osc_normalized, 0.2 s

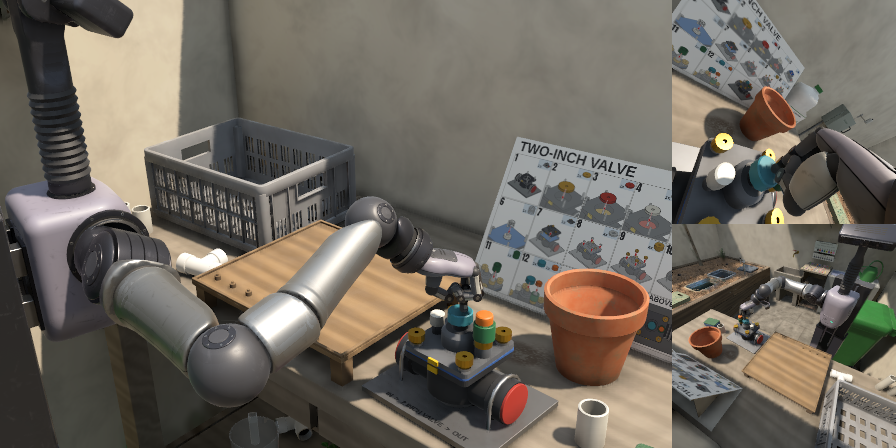R 479 -376 169, 19 -9 -98, 88 -42 21, 0, tips 17 37 67, 14 42 105, 5 36 63, -8 34 56. Base. Camera -179 -1133 768, 46 78 -42, 85 -53 -4

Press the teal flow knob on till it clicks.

[0.002, 0.005, 0.003, 0.000, 0.000, 0.000, 1.00, 0.000, 0.000, 0.000, 0.000, 0.000, 0.000, 0.000, 0.000, 0.000, 0.000, 0.000, 0.000, 0.000, 0.000, 0.000]
